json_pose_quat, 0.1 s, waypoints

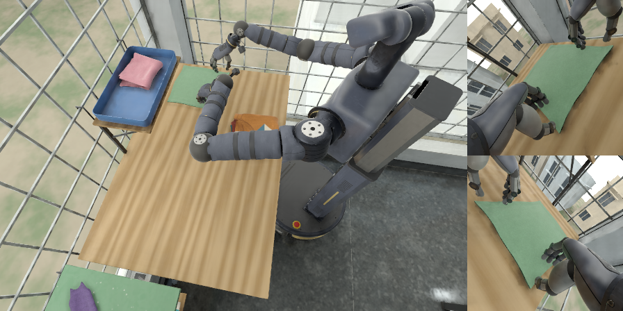R 696 -13 43, 0 0 -100, 58 81 0, 39, tips 15 20 124, 21 74 126, 4 74 126, -13 74 121, -27 76 109. L 585 175 44, 0 0 -100, -100 -8 0, 39, tips 15 -20 124, 21 -74 125, 4 -74 125, -13 -75 121, -28 -76 109. Base. Camera -19 641 934, 32 -32 -89, -73 -68 -2
{"right": {"position": [0.696, -0.013, 0.043], "rotation": [0.002, -0.305, -0.952, 0.001], "gripper": 0.039, "thumb": [0.015, 0.020, 0.124], "index": [0.021, 0.074, 0.126], "middle": [0.004, 0.074, 0.126], "ring": [-0.013, 0.074, 0.121], "little": [-0.027, 0.076, 0.109]}, "left": {"position": [0.585, 0.175, 0.044], "rotation": [0.001, -0.736, 0.677, -0.002], "gripper": 0.039, "thumb": [0.015, -0.020, 0.124], "index": [0.021, -0.074, 0.125], "middle": [0.004, -0.074, 0.125], "ring": [-0.013, -0.075, 0.121], "little": [-0.028, -0.076, 0.109]}, "base": [0.000, 0.000, 0.000]}

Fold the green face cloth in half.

{"right": {"position": [0.696, -0.014, 0.026], "rotation": [0.000, -0.298, -0.954, 0.000], "index": [0.021, 0.073, 0.126], "middle": [0.004, 0.073, 0.125]}, "left": {"position": [0.586, 0.175, 0.027], "rotation": [0.002, -0.740, 0.673, -0.003], "gripper": 0.038, "thumb": [0.015, -0.020, 0.125], "index": [0.021, -0.073, 0.125], "middle": [0.004, -0.073, 0.125]}}
